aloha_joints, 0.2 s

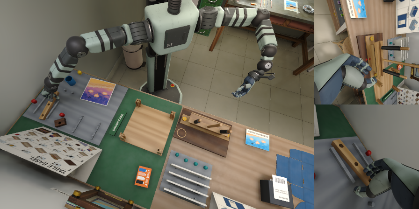R joints 141 70 -61 65 9 -13 36, 98 -807 72, 5 2 -100, -45 -89 -4, 42, tips 13 12 104, 17 67 105, 4 66 105, -11 67 102. L joints 104 73 69 101 34 -32 40, 512 223 243, 13 -99 -4, -35 -9 93, 20, tips 12 -23 105, 18 -55 105, 3 -55 105, -10 -56 102. Torso joints 763. Base. Camera 734 -357 962, -38 17 -91, 34 94 3
[1.820, 1.268, 1.212, 1.763, 0.602, -0.560, 0.700, 0.24, 0.012, -0.023, 0.105, 0.018, -0.055, 0.105, 0.003, -0.055, 0.105, -0.010, -0.056, 0.102, 2.461, 1.213, -1.056, 1.133, 0.161, -0.218, 0.634, 0.52, 0.013, 0.012, 0.104, 0.017, 0.067, 0.105, 0.004, 0.066, 0.105, -0.011, 0.067, 0.102, 0.763, 0.000, 0.000, 0.000]

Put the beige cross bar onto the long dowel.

[1.819, 1.267, 1.212, 1.762, 0.602, -0.561, 0.700, 0.24, 0.012, -0.023, 0.105, 0.018, -0.056, 0.105, 0.003, -0.055, 0.105, -0.010, -0.056, 0.102, 2.390, 1.327, -0.992, 0.936, 0.198, -0.300, 0.607, 0.52, 0.013, 0.012, 0.104, 0.017, 0.067, 0.105, 0.004, 0.066, 0.105, -0.011, 0.067, 0.102, 0.763, 0.000, 0.000, 0.000]
